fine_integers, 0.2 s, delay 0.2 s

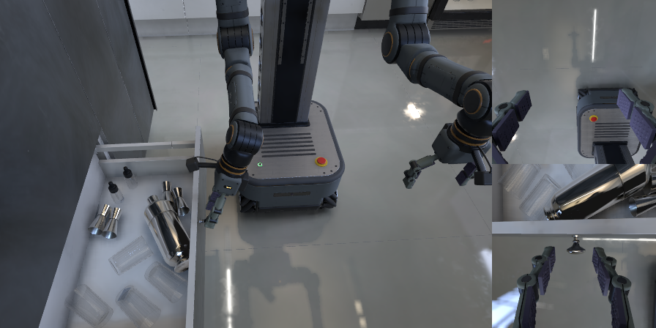R 495 -276 153, 23 -38 -90, -97 0 -25, 50. L 531 217 281, 0 0 -100, 0 -100 0, 106. Camera 941 -218 860, -65 4 -76, 6 100 0
49540,-27585,15297,20420,-21553,6788,5048,53142,21685,28075,-31402,4,21,10600

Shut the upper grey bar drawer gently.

49653,-28130,13085,20461,-21592,6810,5049,53128,21680,28080,-31405,4,14,10600
